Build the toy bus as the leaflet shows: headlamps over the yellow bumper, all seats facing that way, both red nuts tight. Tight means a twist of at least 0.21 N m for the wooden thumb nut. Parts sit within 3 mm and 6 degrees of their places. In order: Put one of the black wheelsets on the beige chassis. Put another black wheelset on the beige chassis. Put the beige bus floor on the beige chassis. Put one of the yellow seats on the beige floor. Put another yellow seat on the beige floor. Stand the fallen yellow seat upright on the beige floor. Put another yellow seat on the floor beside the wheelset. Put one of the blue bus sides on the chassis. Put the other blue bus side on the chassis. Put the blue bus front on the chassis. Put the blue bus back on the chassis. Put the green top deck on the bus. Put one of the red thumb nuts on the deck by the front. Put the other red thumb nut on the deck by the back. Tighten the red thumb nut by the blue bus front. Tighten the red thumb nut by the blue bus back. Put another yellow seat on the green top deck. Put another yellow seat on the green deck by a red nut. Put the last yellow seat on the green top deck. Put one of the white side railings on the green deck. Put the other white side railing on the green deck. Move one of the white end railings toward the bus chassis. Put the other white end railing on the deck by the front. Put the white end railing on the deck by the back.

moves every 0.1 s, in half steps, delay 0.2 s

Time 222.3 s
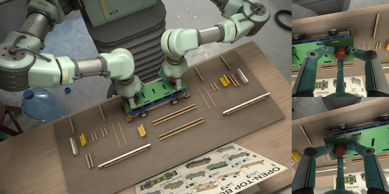C563 R467695347500600500594500467038t500473647i523514646m477514647e410600326 L509695365500600500571500570038t500527647i523487647m477486646e573643393

R499498502i490494500m511494500 L498498506t500488500
R499502502500506500500t500502499i498498499m503498499 L499502504500508500500t500498499i498501499m502501499
R499502502500544500500t500504497i496497497m504497497 L498504503500546500500t500496497i496502497m504502497
R499504502500588500500t500508495i490494494m509495494 L499504502500592500500t500492495i491506494m509506494
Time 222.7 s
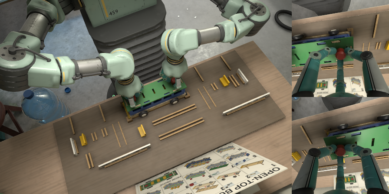C563 R467694347500600500594500466024t500480648i518511647m484510647e410600326 L509695365500600500571500570024t500520648i516490647m482490647e573643393

R499500502500624500500t500507496i492496496m507496496 L499500502500628500500t500490495i489508493m512507493
R499498502498642499500i492496496m506495496 L499498502500646500500i490507494m512506494
R500498503498648499500t500508497i491495496m507494496 L499498502500652500500m512505495
R500498503498650499500t500507498i493496497m505495497 L499498502500654500500i491507495
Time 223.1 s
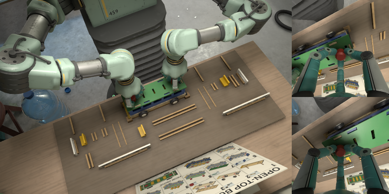C563 R467695347500600500577500436022t500480646i517509646m485510646e409603325 L509695365500600500592500540022t500519646i515490646m482491645e573640393

R500498503501650498500t500508497i492496496m507495496 L499498502500654500500
R502498501501650498500t500509496i491495495m509494495 L498498503500654500500
R502498501498650499500t500510496i490494495m510494495 L498496503500654500500
R502498501498650499500 L498496503500654500500
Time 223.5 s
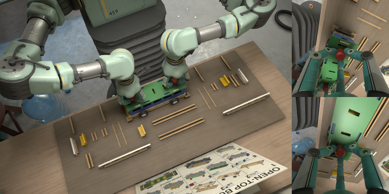C563 R467695347500600500508500400022t500480646i517510645m484509646e407609324 L509695365500600500592500461022t500519646i516491645m483491645e573632392

R502496501498650499500t500510496 L499496502500656500500
R502496501498650499500m510493495 L499498502502656501500
R500496500498650499500 L499496502500656500500
R500498500498652499500 L498496503500654500500
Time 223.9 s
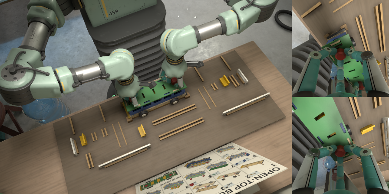C563 R467695347500600500434500425022t500481646i516510645m484509646e405615323 L509695365501600500533500406022t500519646i516491645m483491645e573624391

R500498500498652499500 L498496503500654500500
R500498500498652499500 L498496503500654500500
R500496500500650500500t500509496i492492495 L498496503500654500500
R501496498500650500500 L498496503500654500500
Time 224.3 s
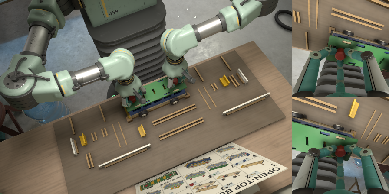C563 R467695347500600500400500496022t500481646i516510645m484509646e403622322 L509695365500600500453500412022t500519646i517491646m484491645e572617390

R501496498500650500500 L498496503500654500500
R500496500498650499500 L498496503500654500500i488507494m509505496e484458495
R498496499498650499500 L499496502500656500500
R498496499498650499500 L499496502501656498500
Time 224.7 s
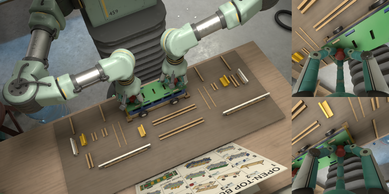C563 R467695347500600500428499569022t500481646i516510645m484510646e402629322 L509695365500600500403500475022t500519645i517490646m484490645e570611390

R498496499498652499500 L498496503501656498500
R498496499500652500500i491492495m509491494 L498496503500654500500
R497496500500652500500 L498498503500654500500t500493497i489509494m511505495
R499496502500644500500 L498498503500654500500
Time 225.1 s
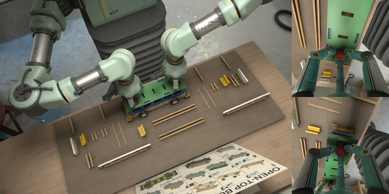C563 R467695347500600500500500600022t500482646i517510645m485510646e401636323 L509695365500600500417500555022t500518645i516490646m484490646e567605389

R499496502500606500500 L498498503500654500500
L498496503500648500500
Ri487495494m507490495 L496496502500608500500
Rt500506497i487497495m504494498 L497496500500564500500
